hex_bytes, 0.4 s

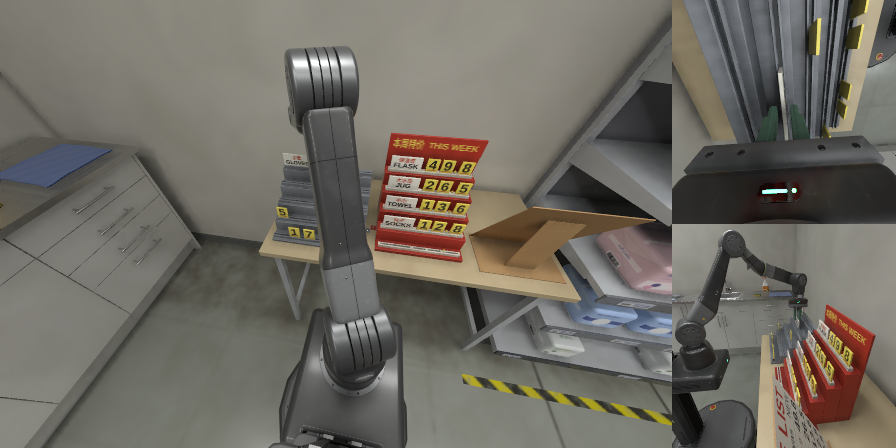R -45 492 718, 0 100 -1, -17 -1 -98, 18. Base. Camera 702, 0 73 68, 100 0 0

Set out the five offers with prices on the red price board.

80380688C816803800FFF800800800
